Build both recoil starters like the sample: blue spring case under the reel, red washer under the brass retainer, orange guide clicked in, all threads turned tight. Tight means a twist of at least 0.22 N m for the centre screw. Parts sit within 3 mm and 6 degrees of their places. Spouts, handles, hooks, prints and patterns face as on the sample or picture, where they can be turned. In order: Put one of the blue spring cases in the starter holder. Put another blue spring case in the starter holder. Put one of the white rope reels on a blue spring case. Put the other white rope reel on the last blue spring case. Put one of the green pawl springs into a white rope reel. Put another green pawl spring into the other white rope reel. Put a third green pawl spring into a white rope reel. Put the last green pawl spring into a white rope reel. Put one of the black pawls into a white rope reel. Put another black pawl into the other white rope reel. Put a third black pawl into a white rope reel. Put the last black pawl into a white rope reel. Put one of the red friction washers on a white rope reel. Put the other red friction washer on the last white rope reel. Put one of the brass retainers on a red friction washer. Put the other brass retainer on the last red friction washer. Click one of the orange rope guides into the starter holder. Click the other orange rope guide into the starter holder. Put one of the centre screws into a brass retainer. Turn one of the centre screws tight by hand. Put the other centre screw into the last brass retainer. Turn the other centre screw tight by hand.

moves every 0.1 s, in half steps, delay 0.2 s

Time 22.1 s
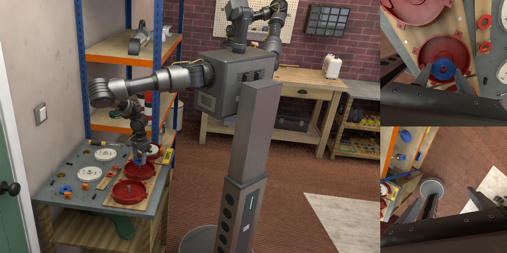C526 R570627735500600500577500564110e630538726 L452718586500600500423500564054e420613544

L500514500
L501514499
L500512500
L500508500
L500504500
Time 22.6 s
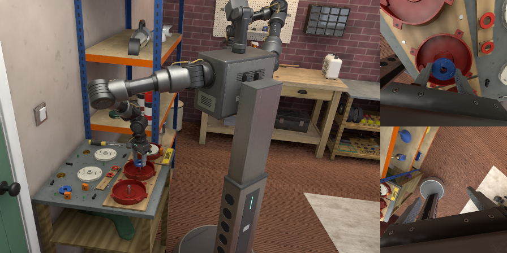C526 R570627735500600500577500564110e630538726 L452721586500600500423500564054e419615545

Le503506497
hold
hold
hold
L500502500
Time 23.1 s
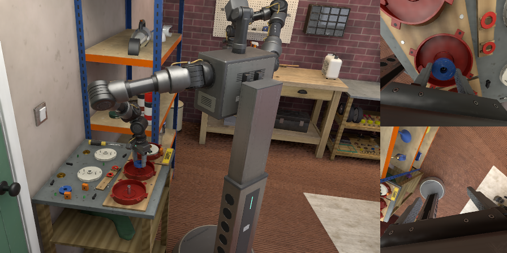C526 R570627735500600500577500564110e630538726 L452722586500600500423500564054e420616545

L500504500
L500512500
L500520500
L500530500
L500536500
L500536500
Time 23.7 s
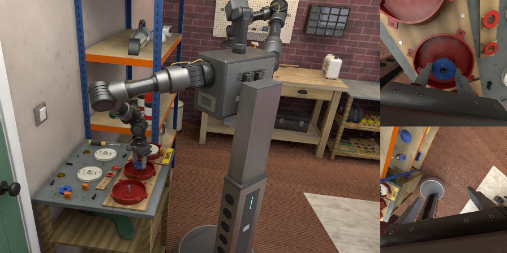C526 R570627735500600500577500564110e630538726 L452725586500600500423500564054e420617546

L500528500
L500518500
L500510500
L500504500
hold
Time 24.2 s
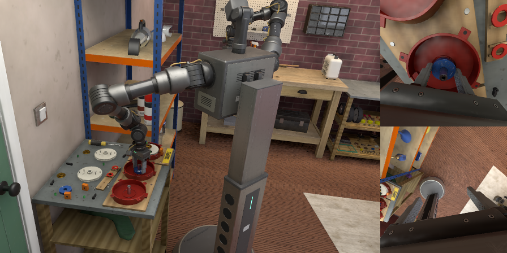C526 R570627735500600500577500564110e630538726 L452732586500600500423500564054e420621548

hold
L500500500500500500513
hold
hold
hold
L500496500
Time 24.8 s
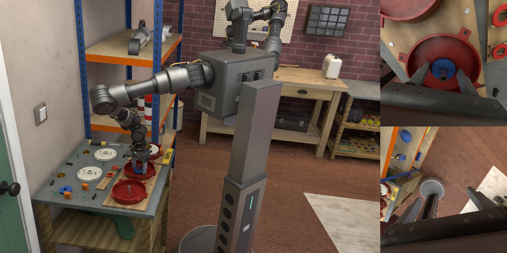C526 R570627735500600500577500564110e630538726 L452732586500600501423500564067e420622548

L500490500
L500478500
L500462500
L493456496500498500500
L482462490500494500500
L460476477500486500500
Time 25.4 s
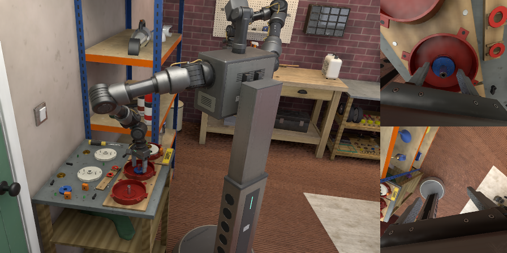C526 R570627735500600500577500564110e630538726 L452728586500600501423500564067e420620546

L435490463500478500500
L411498451499470501503
L397500442499466501500
L392500441500464500500
L390500438500464500500
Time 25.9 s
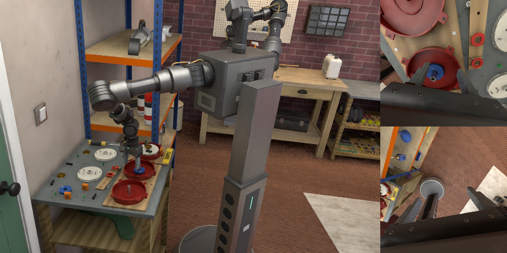C526 R570627735500600500577500564110e630538726 L440723580500600500415500553067e423613535

L390500438500464500500
L388498439500464500500
L390500441500464500500
L388500439499462501500
L391500439499462501500
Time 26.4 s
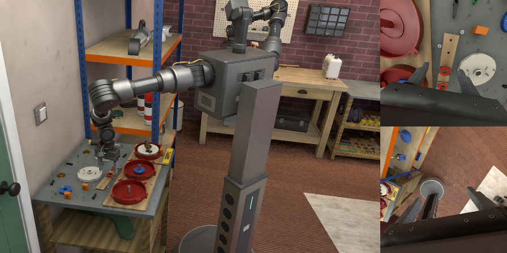C526 R570627735500600500577500564110e630538726 L415723565501600500404501526070e427608525

L392500441499464501500
L394502442499466501500e483512534
L399506445499468501500e476520547
L409512452500472503500e479524550
L431518462500476503500
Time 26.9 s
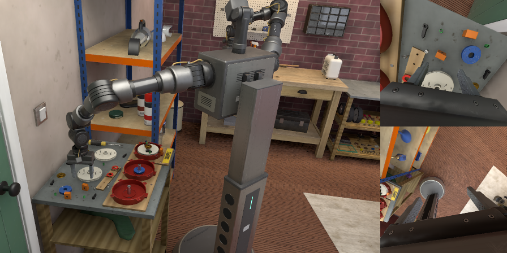C526 R570627735500600500577500564110e630538726 L389723551501600500400501496070e426609529

L452520472499484501500
L472516483499490501500
L487510493
hold
hold
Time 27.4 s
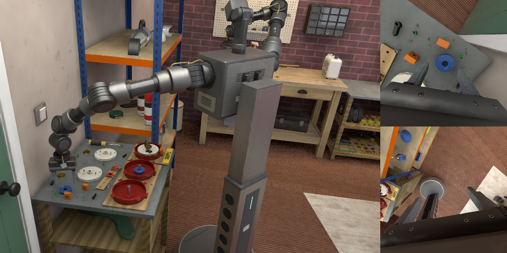C526 R570627735500600500577500564110e630538726 L373727543500600500402500479070e422616539

L500500500500500500500
hold
hold
hold
hold
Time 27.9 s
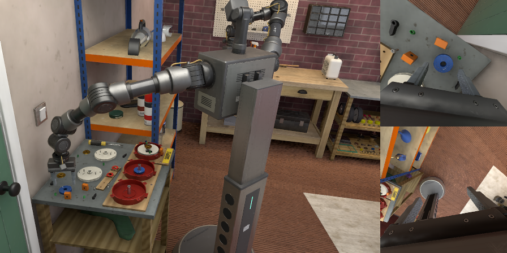C526 R570627735500600500577500564110e630538726 L372727543500600500402500478070e422617540

L501502499
L501508499
L501516501
L501524501
L500526503
L500526500
L500522500
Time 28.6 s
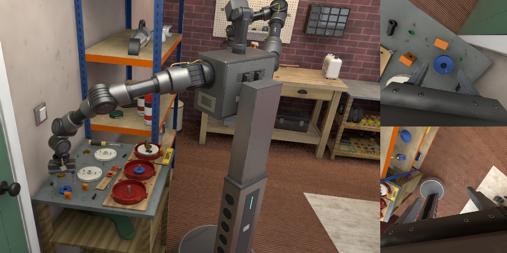C526 R570627735500600500577500564110e630538726 L373730543500600500402500478070e422619541

L500520500
L500514500
L500510500
L500504500
L500502500
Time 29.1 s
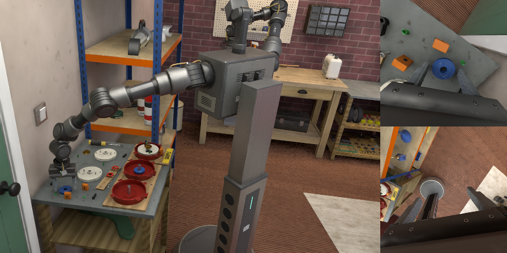C526 R570627735500600500577500564110e630538726 L373735543500600500402500478070e422624544

hold
L500500500500500500480
hold
hold
hold
